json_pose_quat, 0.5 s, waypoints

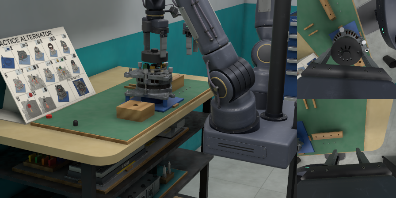R 393 -288 164, 1 0 -100, 1 -100 0, 60. L 421 2 205, 0 0 -100, -86 51 0, 97. Base. Camera -387 1596 547, 44 -85 -28, -89 -46 1
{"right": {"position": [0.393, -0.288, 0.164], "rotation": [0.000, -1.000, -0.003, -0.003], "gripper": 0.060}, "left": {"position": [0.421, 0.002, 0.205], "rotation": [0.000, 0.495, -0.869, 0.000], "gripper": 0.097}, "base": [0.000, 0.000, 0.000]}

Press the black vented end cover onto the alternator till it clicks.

{"left": {"position": [0.421, 0.002, 0.200], "rotation": [0.000, 0.495, -0.869, 0.001], "gripper": 0.087}, "base": [0.000, 0.000, -0.001]}
